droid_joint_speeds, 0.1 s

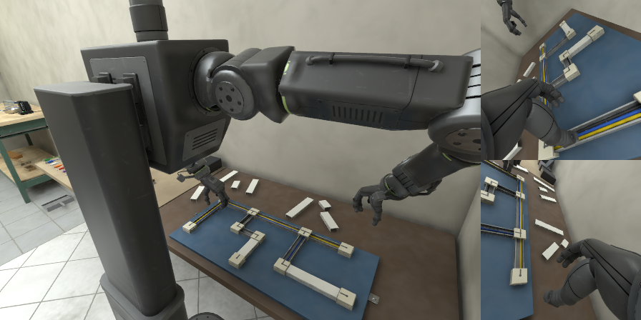R joints 16 92 -58 105 129 -25 -74, 359 -397 140, 0 0 -100, 64 77 0, 50, tips 13 8 104, 20 71 105, 5 71 106, -8 34 56, -18 33 50. L joints 29 54 -87 119 38 -33 -6, 267 94 47, 0 0 -100, -21 98 0, 50, tips 13 -8 104, 20 -70 105, 5 -70 105, -8 -35 55, -18 -33 50. Torso joints 875. Base. Camera -282 -465 580, 72 56 -42, 60 -80 -5

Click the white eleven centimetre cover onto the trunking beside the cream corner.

[0.00, 0.00, 0.00, 0.00, 0.00, 0.00, 0.00, 0.38, 0.000, 0.000, 0.000, 0.000, 0.000, 0.000, 0.000, 0.000, 0.000, 0.000, 0.000, 0.000, 0.000, 0.000, 0.000, 0.43, 0.55, -0.32, -0.23, 1.07, 0.58, -0.79, 0.38, 0.000, 0.000, 0.000, 0.000, 0.000, 0.000, 0.000, 0.000, 0.000, 0.000, 0.000, 0.000, 0.000, 0.000, 0.000, 0.000, 0.000, 0.000, 0.00]
